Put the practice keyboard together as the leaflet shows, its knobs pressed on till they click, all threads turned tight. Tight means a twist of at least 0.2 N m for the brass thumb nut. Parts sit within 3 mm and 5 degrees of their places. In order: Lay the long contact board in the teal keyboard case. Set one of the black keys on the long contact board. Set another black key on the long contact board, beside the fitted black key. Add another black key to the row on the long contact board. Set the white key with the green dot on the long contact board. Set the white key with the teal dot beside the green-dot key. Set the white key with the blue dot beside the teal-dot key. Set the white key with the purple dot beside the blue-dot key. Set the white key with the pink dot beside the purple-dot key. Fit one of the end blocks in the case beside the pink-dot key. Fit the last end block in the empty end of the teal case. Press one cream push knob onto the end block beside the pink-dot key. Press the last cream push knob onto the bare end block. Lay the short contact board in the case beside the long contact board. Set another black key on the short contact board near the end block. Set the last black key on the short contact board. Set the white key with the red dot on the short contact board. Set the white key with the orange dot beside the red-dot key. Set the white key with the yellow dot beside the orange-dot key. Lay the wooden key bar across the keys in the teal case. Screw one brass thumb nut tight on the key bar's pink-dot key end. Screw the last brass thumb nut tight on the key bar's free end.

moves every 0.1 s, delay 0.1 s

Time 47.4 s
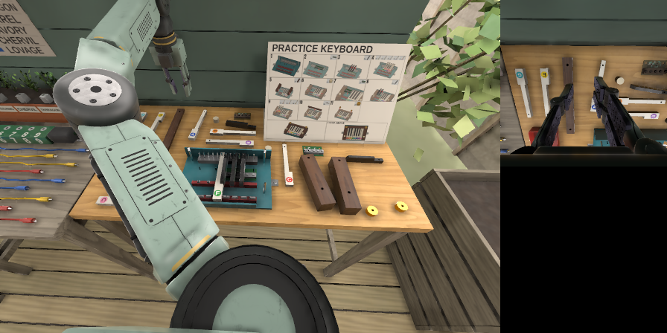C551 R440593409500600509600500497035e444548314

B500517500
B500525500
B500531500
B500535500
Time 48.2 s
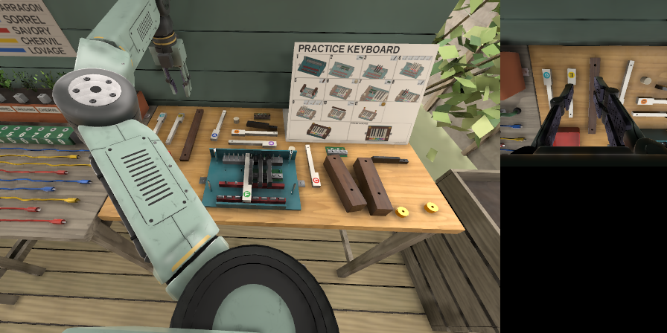C551 R440593409500600509600501496035e444548314

B500538500
B500535500
B500529500
B500524500
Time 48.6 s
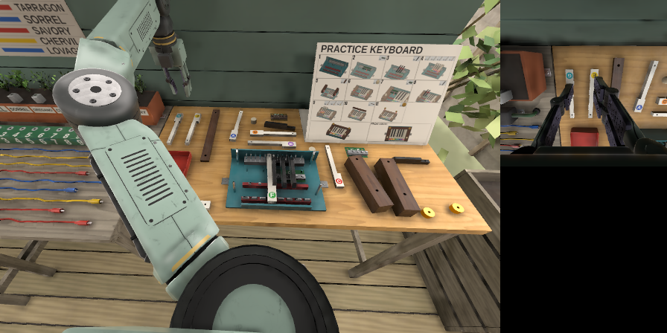C551 R440593409500600509600500496035e444548314

B500517500
B500510500
hold
hold
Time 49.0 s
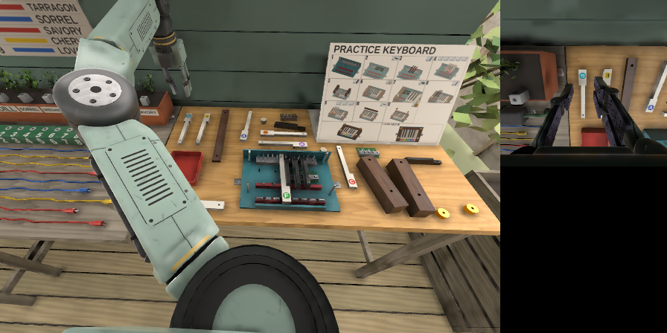C551 R440593409500600509600500496035e444548314

hold
hold
hold
R499504500
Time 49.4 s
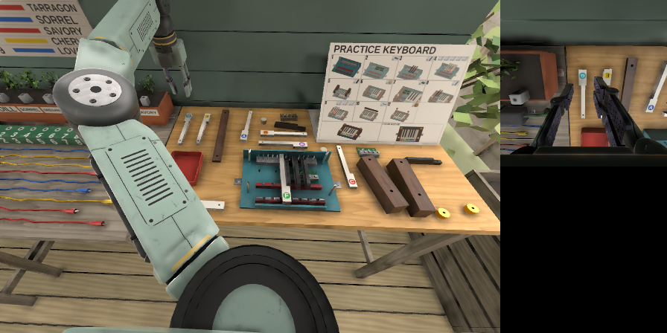C551 R440593409500600509600500496035e444548314

R499508500
R499515500
R499520500
R498526500
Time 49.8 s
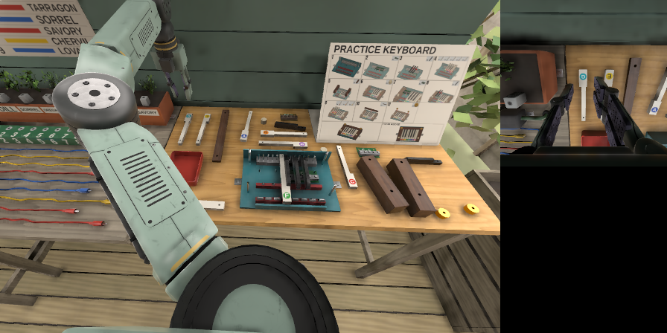C551 R439598409500600509600500496035e443550314

R498528500
R499529501
R500529501
R500527500
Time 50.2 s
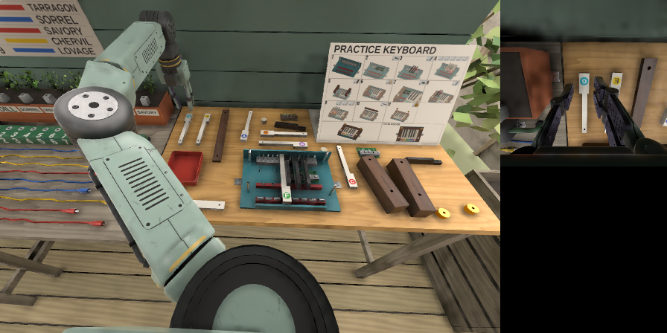C551 R439609409500600509600500496035e440554313

R500523500
R500517499
R500511500
hold
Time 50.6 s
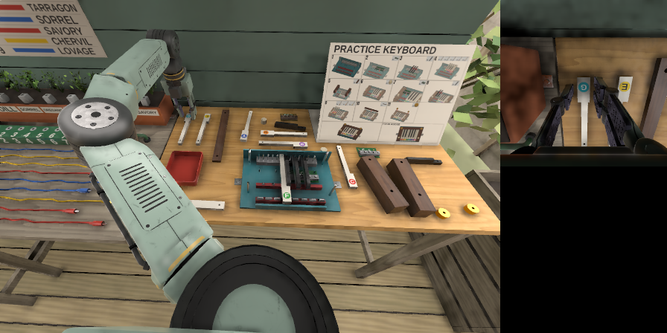C551 R439618409500600509600501496035e438559313

R500502500
R500500500500500500465
hold
hold
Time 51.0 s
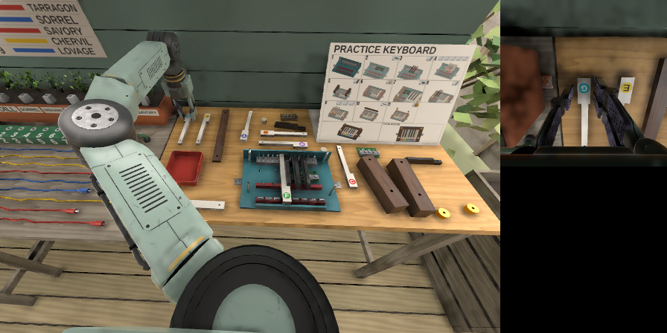C551 R439619409500600509600501496032e438559313

hold
hold
hold
hold
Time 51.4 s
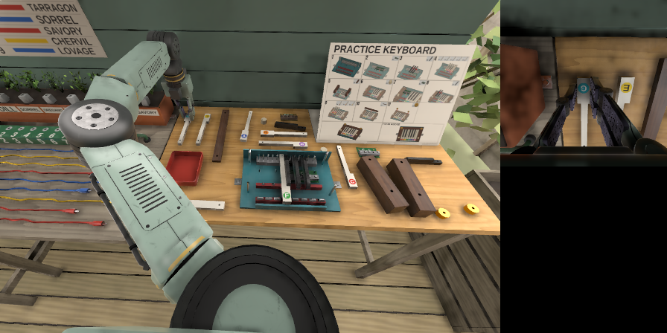C551 R439619409500600509600500496022e438559313

hold
R500492500
R502483498500502500500
R509469492500508500500
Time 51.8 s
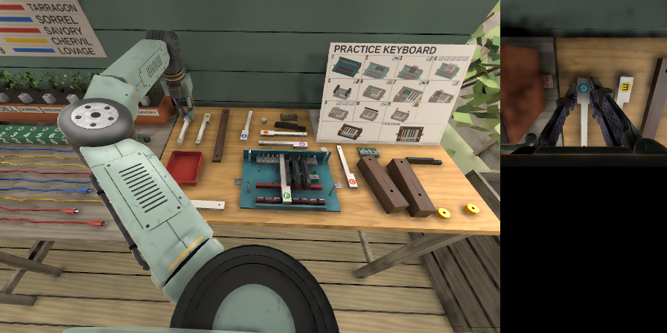C551 R439617409500600509600500496021e438559313

R517460483499516500500
R528462471499528500500
R538470461499539499500
R545484454499546499500
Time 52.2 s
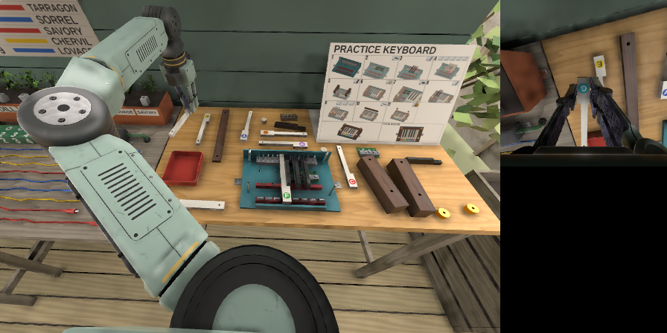C551 R448602400502600509594501466021e435551307

R548494452499548499500
R549500451499549500500
R550500450499550500500
R550500450498549499500
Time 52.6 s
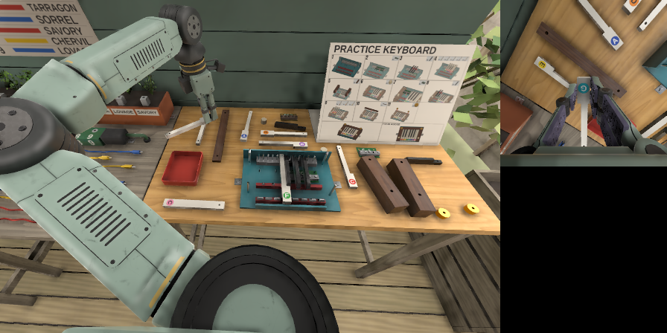C551 R468599380506600506551502414021e428548295

R550501451498549499500
R549501451498550499500
R549501450498550500500
R549500451499549499500
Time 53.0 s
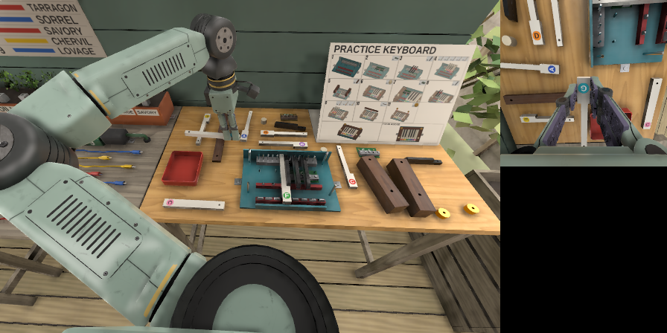C551 R488599359508600499482501402021e425550292

R550501450499550499500
R549500451498549500500
R550500451498550500500
R549501452499549499500
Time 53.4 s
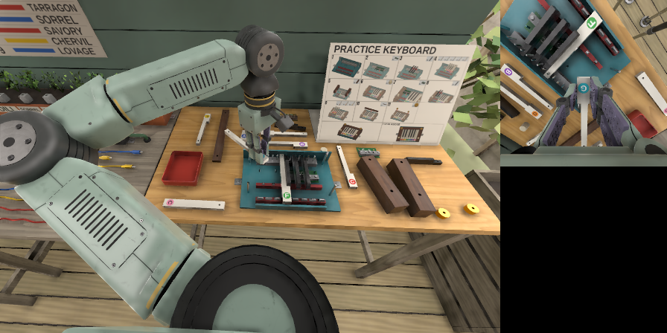C551 R509599339505600494422500438021e427554297

R545502454499546499500e525504532
R537507462499538500500
R529513472499528500500
R517516484499516499500
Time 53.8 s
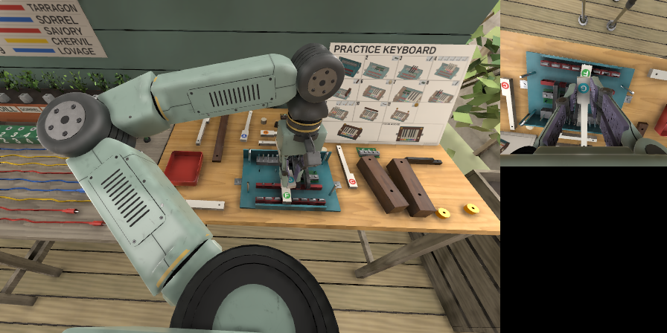C551 R526601321499600492400499493021e437555310

R508515493499507499500
R502509498
hold
hold
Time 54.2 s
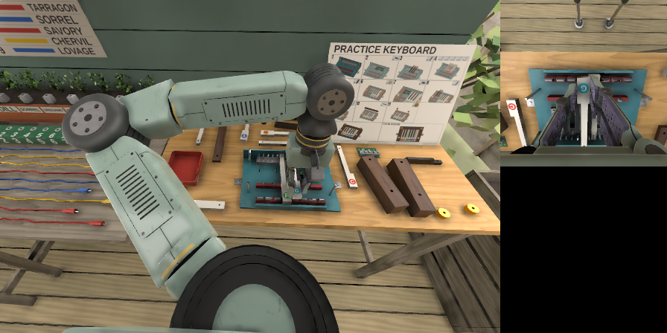C551 R529607318499600491400500503021e440558315

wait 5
R501501500
R502503499
R502505499
R500505500
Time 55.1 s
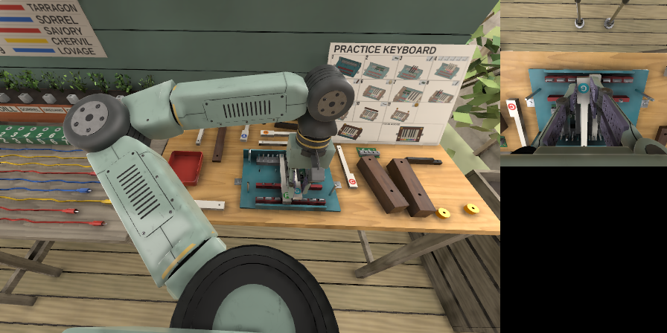C551 R529607318499600491400500503021e441559315

R500505500
R500506500
R500506500
R500505500
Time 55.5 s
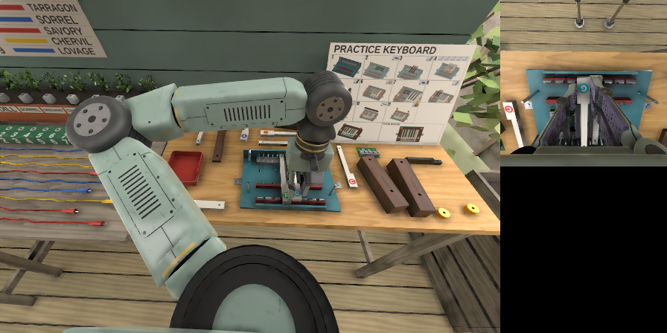C551 R529610318499600491400500503021e440560315

R500505500
R500505500
hold
hold
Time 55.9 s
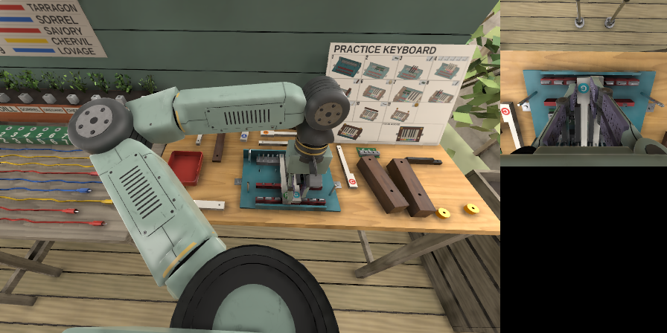C551 R529612318499600491400500503021e440561315

hold
R500500500500500500510
R500500500500500500508
hold
hold
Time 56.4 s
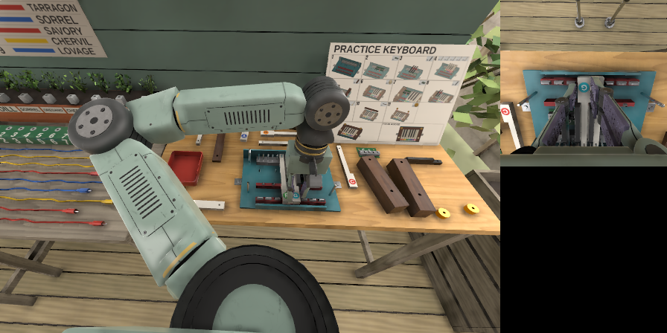C551 R529612318499600491400500503026e440561315

hold
hold
R500492500
R499484501500500500505
R496478506500501500500
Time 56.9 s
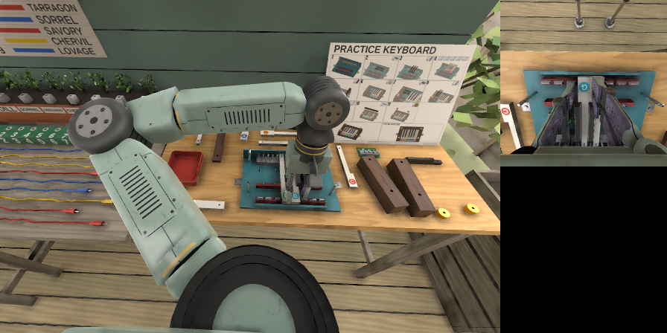C551 R529611318499600491400500503030e440560315

R492477514501501499500
R485484528501501500500e491488488
R478493541501502500500e489485484
R472498551502503500500e489495487
